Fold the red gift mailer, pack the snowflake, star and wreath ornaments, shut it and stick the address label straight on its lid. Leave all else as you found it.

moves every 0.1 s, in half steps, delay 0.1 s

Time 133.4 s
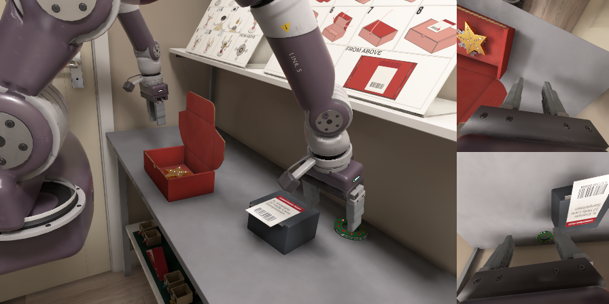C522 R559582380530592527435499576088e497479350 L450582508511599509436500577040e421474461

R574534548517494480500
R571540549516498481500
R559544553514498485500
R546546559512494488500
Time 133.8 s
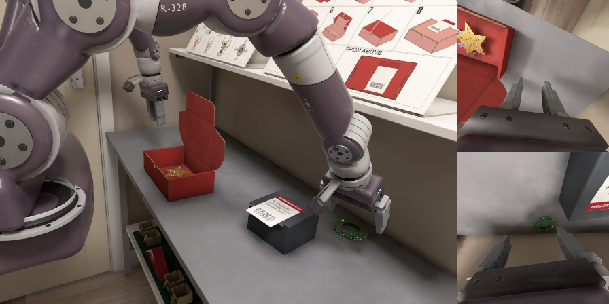C522 R576590390539583539430500571094e505495352 L450582508511599509436500577040e421474461

R531548567506490494500
R513548568500490500500
R502540559496490502500
R499530546496492502500
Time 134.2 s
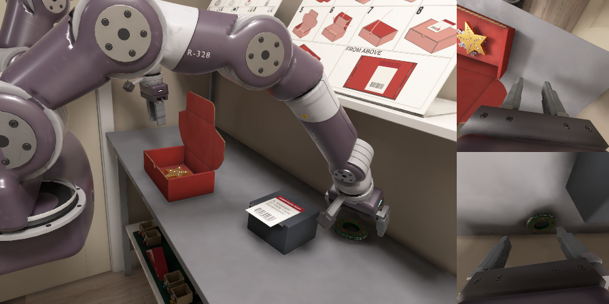C522 R583600404539581544426500567094e510510359 L450582508511599509436500577040e421474461

R499514525
hold
hold
hold
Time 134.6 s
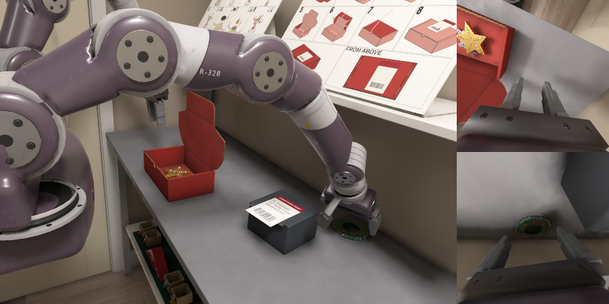C522 R583605410537582544423500564094e512514362 L450582508511599509436500577040e421474461

R510512515
R520526530497500501500
R516532523
R507526508
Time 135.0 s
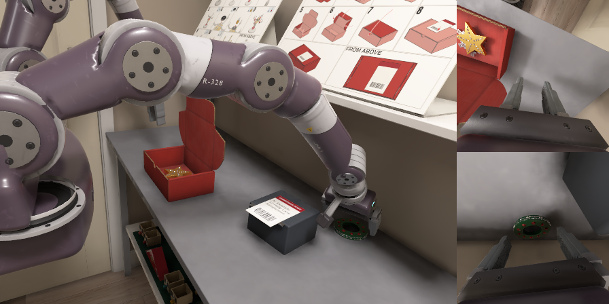C522 R585609414536583543423500564094e514521365 L450582508511599509436500577040e421474461

R499514502
hold
R498500499
R498500499500500500496
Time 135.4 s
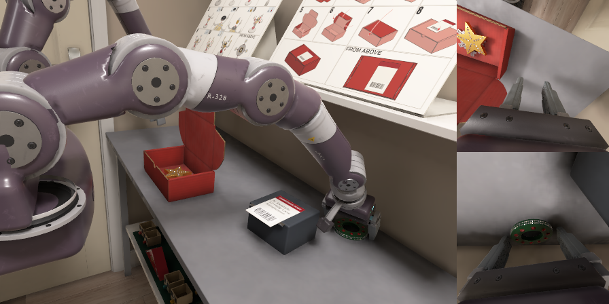C522 R586611415537583543423500564094e514523366 L449582508511599509436500577040e421474461

hold
hold
R499500497500500500496
hold
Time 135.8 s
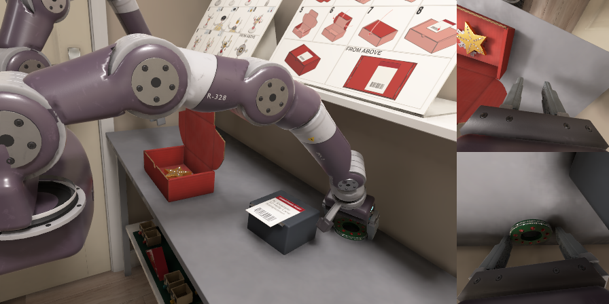C522 R586611415536583543423500564086e514523366 L449582508511599509436500577040e421474461

R501500498500500500496
hold
R502500497498500499496
R499500497
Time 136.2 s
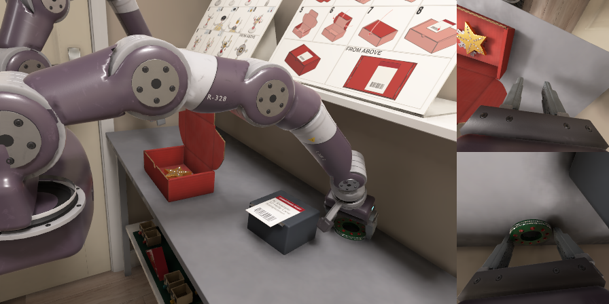C522 R586611415536583543423499564079e514523366 L450582508511599509436500577040e421474461

R499500497501500498496
hold
R499500497500500500496
hold
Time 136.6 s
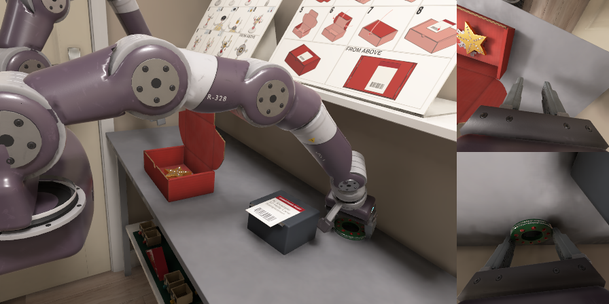C522 R586611415536583544423500564077e514524365 L450582508511599509436500577040e421474461

hold
hold
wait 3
R497488498
R496472495501500498500
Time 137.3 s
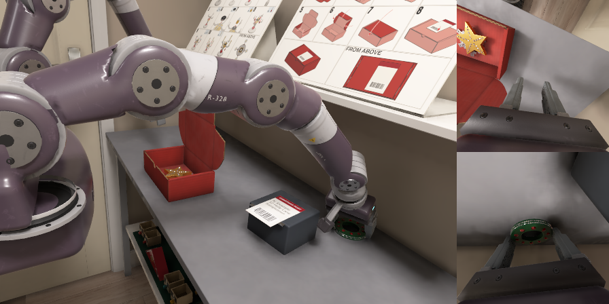C522 R586611415536583543423500564077e514523365 L450582508511599509436500577040e421474461

R493438489513498489500
R481412477523496481500
R461406463518488485500
R442414457508480493500
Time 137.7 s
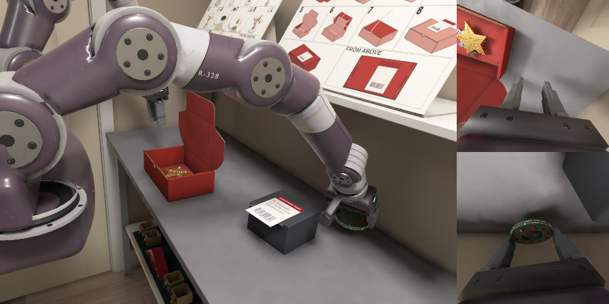C522 R583598412542574552422501563077e507511358 L450582508510599509436500577040e421474461

R429426459499476502500
R422438464494476506500
R409454477486488515500
R397474498478504522500
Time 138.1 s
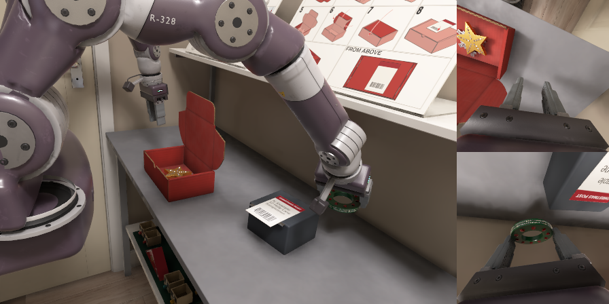C522 R568583403534575557414501550077e497494352 L450582508510599509436500577040e421474461

R393488516471516525500
R394498524468524527500
R396500527469526526500
R399500527470524524500
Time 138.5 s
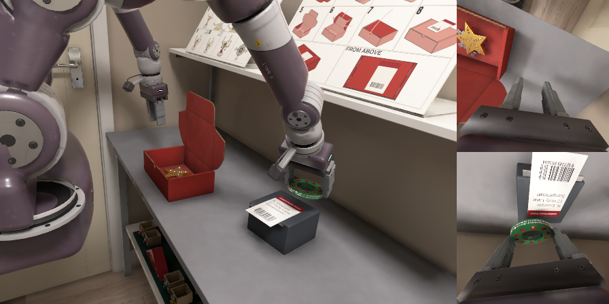C522 R548581406526588539420497560077e491482359 L449582508511599509436500577040e421474461

R399502527472524523500
R396502527475524520500
R396504532484520512500
R396506539495516504500
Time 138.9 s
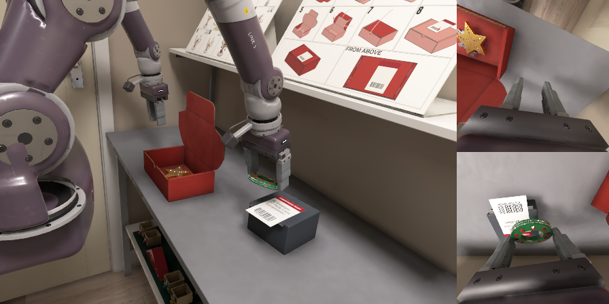C522 R524582412516598514434500575077e481475372 L450582508511599509436500577040e421474461

R400508544502512497500
R401510546506510494500
R401510546508508493500
R401508546510508492500e439504529
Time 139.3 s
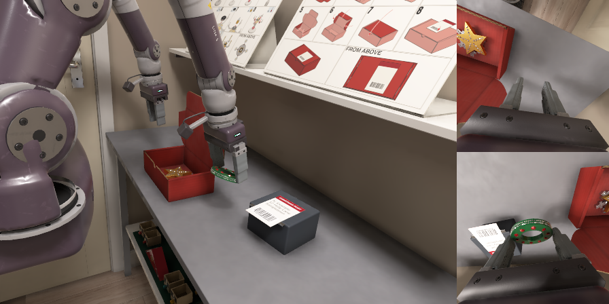C522 R503584422520597514441501581077e468474378 L449582508511599509436500577040e421474461

R409508556510508492500e443510534
R422508570508508491500
R437506584508506491500
R450502594509504489500
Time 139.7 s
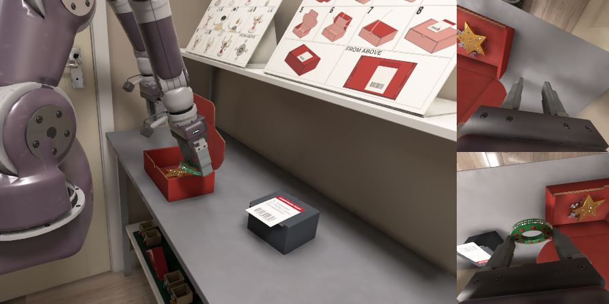C522 R486586435529594517446501584077e457478386 L449582508511599509436500577040e421474461

R459502599509504489500
R460500600510504487500
R462500593510502487500
R466500587509502489500
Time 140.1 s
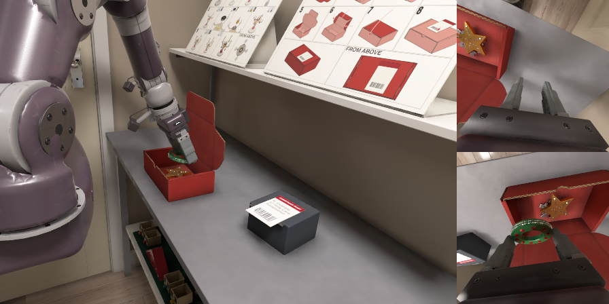C522 R478587453536591520449501586077e451485393 L450582508511599509436500577040e421474460

R477498559
R489498523504500498500
hold
hold
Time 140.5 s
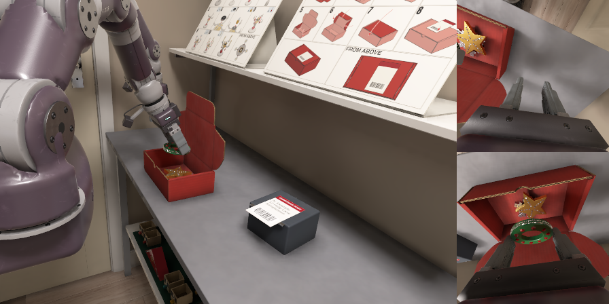C522 R473587466541588523450500586077e447492399 L450582508511599509436500577040e421474460

R503534499502500497500
R506568501503500495500
R506574501505500496500
R504562500505500496500
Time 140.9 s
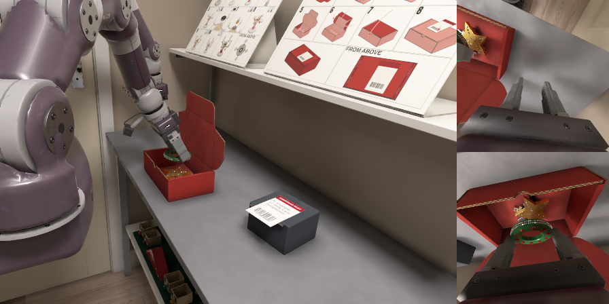C522 R473594466542587524450501587077e447497402 L449582508511599509436500577040e421474460

R503546499
R503530499502498497513
R501514498
hold
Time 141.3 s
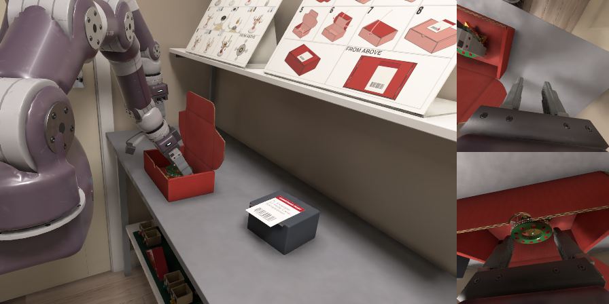C522 R475605467545586526450500586090e447506404 L450582508511599509436500577040e421474460

hold
hold
hold
R501466498
R501436498
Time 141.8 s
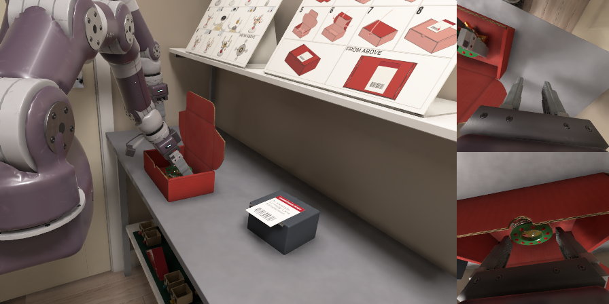C522 R475603467545586526449500586090e447504404 L450582508511599509436500577040e421474460

R499422497
R503426490500502500496
R523450456496504507500
R548474417492506514496
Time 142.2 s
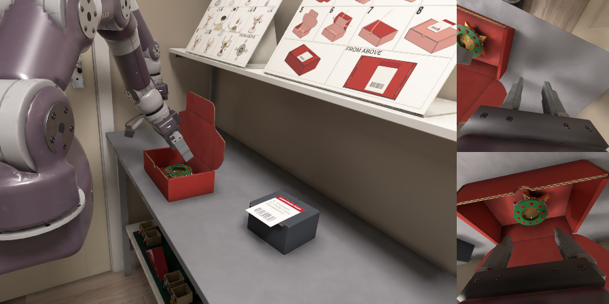C522 R476589463543587525450500587086e448493398 L449582508511599509436500577040e421474460

R562488395493508517500
R562490390493510517496
R561490392490510517500
R561490392490510517496 L501498491
